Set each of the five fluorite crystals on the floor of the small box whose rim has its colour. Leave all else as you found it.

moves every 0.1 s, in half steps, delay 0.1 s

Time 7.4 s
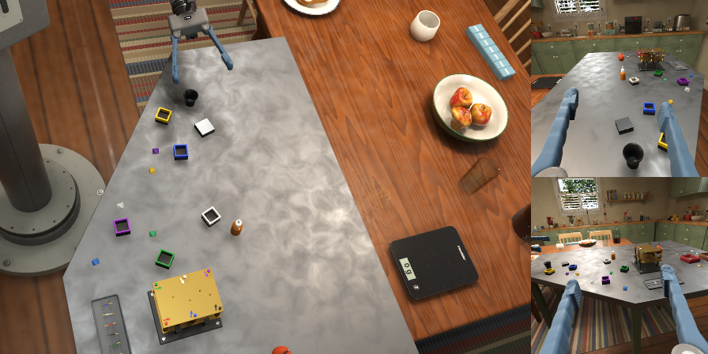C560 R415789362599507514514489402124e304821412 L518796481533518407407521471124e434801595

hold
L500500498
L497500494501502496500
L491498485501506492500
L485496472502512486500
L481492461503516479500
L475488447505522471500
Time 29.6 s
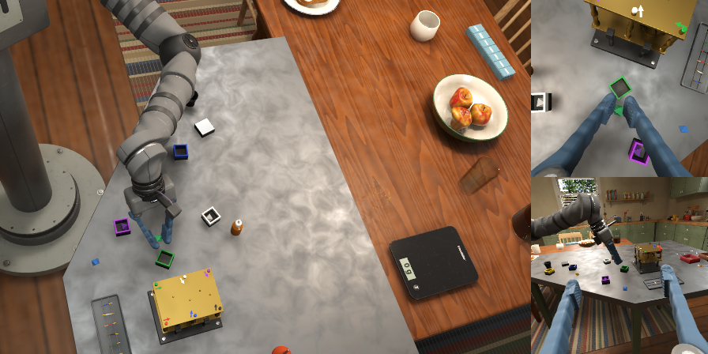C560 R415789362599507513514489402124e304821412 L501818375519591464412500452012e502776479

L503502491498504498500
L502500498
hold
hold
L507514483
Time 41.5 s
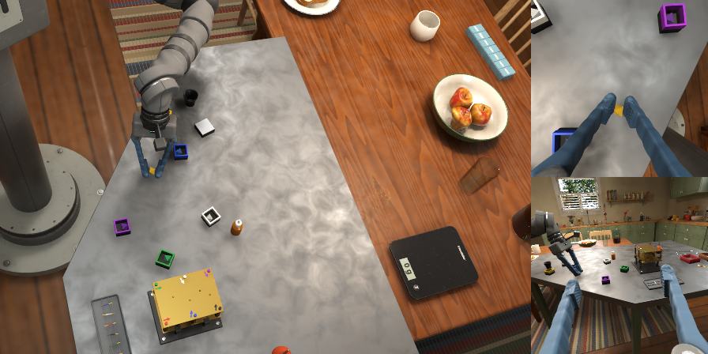C560 R415789362599507514514489402124e304821412 L492829425501593464400500496012e511782529

L500498500
L500482502
L499462508500498500500
L501442532500496500500
L502436562500492500500
L505448592502490500500
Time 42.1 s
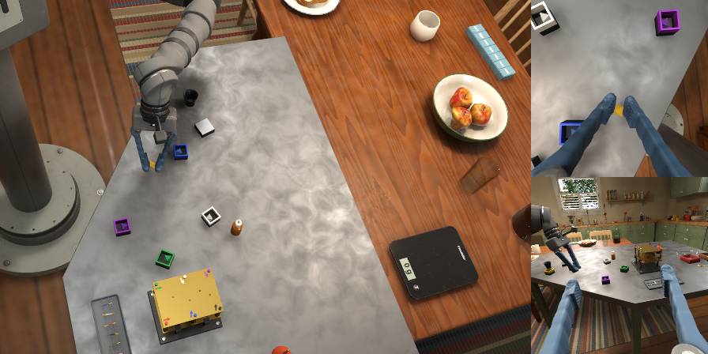C560 R415789362599507514514489402124e304821412 L492823428502593464400500495012e513779529

L506466612502490502500
L506486623502492502500
L507496627500492502500
L507502627500490502500
L506502621502490502500
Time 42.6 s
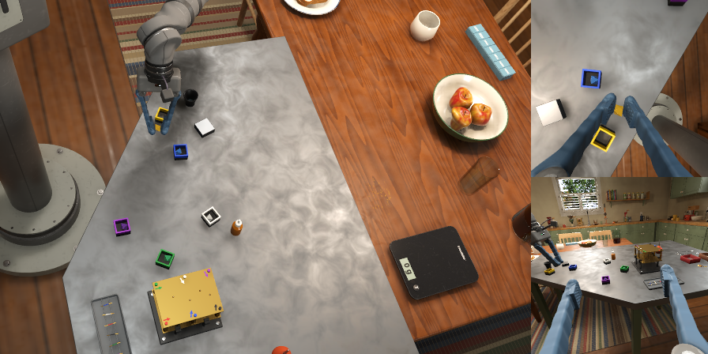C560 R415789362599507514514489402124e304821412 L493817452505593464401500487012e512768553

L505504605502492502500
L503504581502494500500
L502504548
L500502524
L501502508
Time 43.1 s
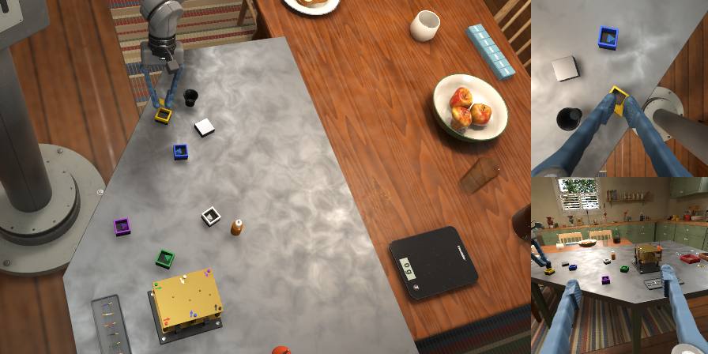C560 R415789362599507514514489402124e304821412 L494818471506593465402500482012e504754575

hold
hold
hold
L503514483
L507528468
L507536466
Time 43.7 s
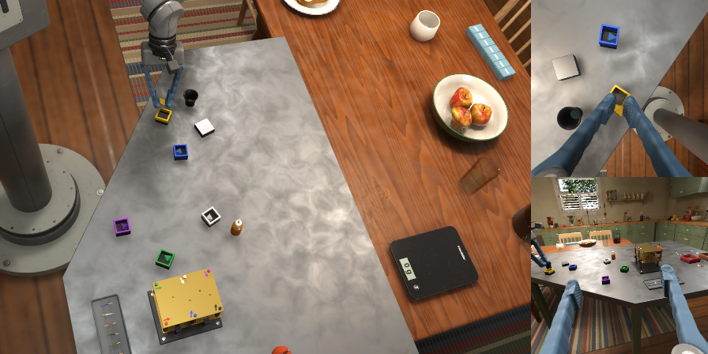C560 R415789362599507514514489402124e304821412 L494819470506593465402500482012e504754576

L505532479
hold
L500510498
hold
hold
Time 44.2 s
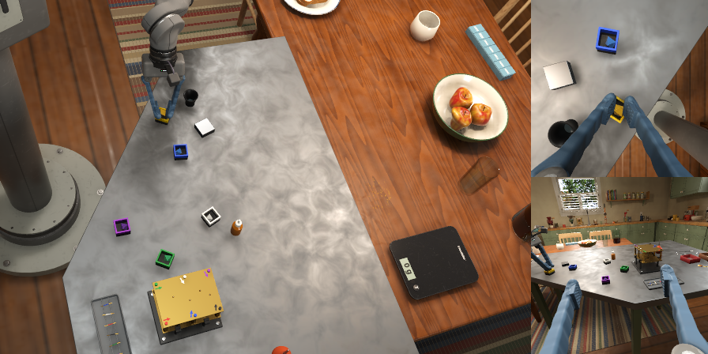C560 R415789362599507514514489402124e304821412 L495824466506593465402500482012e506760571

hold
L500500500500500500540
L500500500500500500540
L500500500500500500540
L500500500500500500540
L500500500500500500540
L500500500500500500540
